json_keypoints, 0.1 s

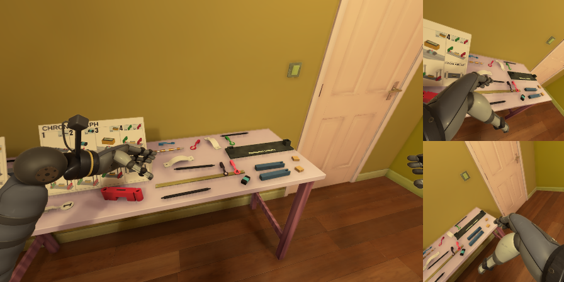R 498 -334 281, 40 76 -50, 86 -51 -8, 96, tips 15 -12 123, 21 106 124, 4 106 125, -13 107 122, -28 104 102. L 481 278 208, 34 -78 -52, -89 -45 9, 96, tips 15 12 123, 21 -106 124, 4 -106 125, -13 -107 122, -28 -104 102. Base. Head 13 30. Camera 138 20 505, 85 19 -49, 22 -97 0
{"right": {"points": [449.4, -425.8, 341.8, 448.1, -304.7, 286.0, 547.6, -363.7, 276.3], "thumb": [14.9, -12.0, 123.1], "index": [21.1, 105.6, 124.3], "middle": [3.9, 106.3, 125.3], "ring": [-12.6, 106.7, 121.6], "little": [-28.2, 104.3, 102.2]}, "left": {"points": [440.0, 372.5, 270.0, 429.0, 252.7, 212.7, 532.4, 304.3, 202.4], "thumb": [15.0, 12.0, 123.1], "index": [21.1, -105.6, 124.2], "middle": [4.0, -106.2, 125.3], "ring": [-12.6, -106.9, 121.5], "little": [-28.2, -104.4, 102.2]}, "base": [0.0, 0.0, 0.000], "head": [0.225, 0.515]}

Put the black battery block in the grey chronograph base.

{"left": {"middle": [4.0, -104.2, 125.3]}}
